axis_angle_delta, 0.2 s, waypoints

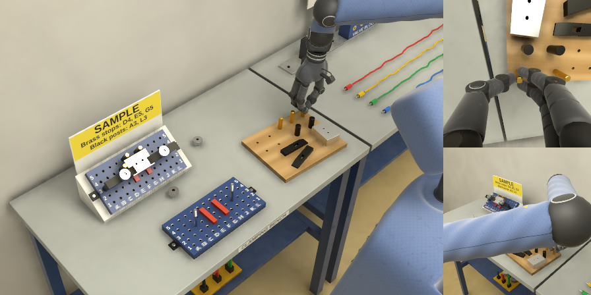R 737 -355 923, 1 9 -100, 4 99 9, 1, tips 0 -14 177, 15 9 179, -15 11 179. Base. Camera -259 766 2155, 57 -44 -70, -61 -79 1

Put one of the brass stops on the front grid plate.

position: 0.0 0.0 0.3; gripper: 0.0; thumb: 0.0 0.3 -0.2; index: 0.0 -0.3 -0.2; middle: 0.0 -0.2 -0.2
base: 0.0 0.0 0.0
